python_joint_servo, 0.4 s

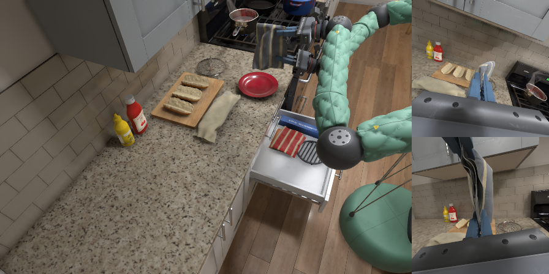R joints 57 28 -84 107 -44 -66 89, 831 62 679, 96 22 19, 20 -97 13, 4. L joints 68 36 -75 120 -4 -87 85, 836 77 802, 98 10 -19, 12 -99 8, 4. Torso joints 869. Base. Camera 567 1069 1366, 37 -53 -76, -87 -49 -8
right.servo_j([0.997, 0.494, -1.474, 1.875, -0.771, -1.150, 1.561])
right.gripper.move(0.004)
left.servo_j([1.179, 0.637, -1.313, 2.090, -0.069, -1.523, 1.476])
left.gripper.move(0.004)
torso.move(0.869)
base.move(0.000, 0.000, 0.000)

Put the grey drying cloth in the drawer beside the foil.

right.servo_j([1.058, 0.547, -1.535, 1.907, -0.715, -1.153, 1.373])
right.gripper.move(0.000)
left.servo_j([1.132, 0.642, -1.259, 2.097, -0.043, -1.489, 1.581])
left.gripper.move(0.000)
